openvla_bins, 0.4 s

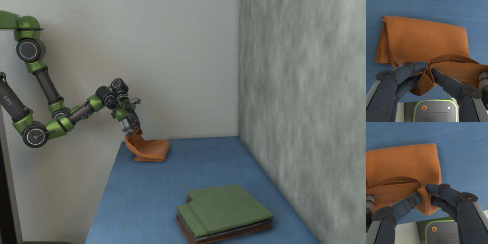R -252 52 1725, 44 86 25, -5 31 -95, 2, tips 0 -11 142, 12 6 142, -12 10 144. L -245 24 1833, 44 89 13, -6 18 -98, 1, tips 0 10 142, 12 -8 144, -12 -9 144. Base. Camera 1408, -3 -97 -24

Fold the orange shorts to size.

143 111 124 127 135 107 0 128 128 128 128 128 128 128 128 128 143 111 123 127 131 108 1 128 128 128 128 128 128 128 128 128 128 128 128
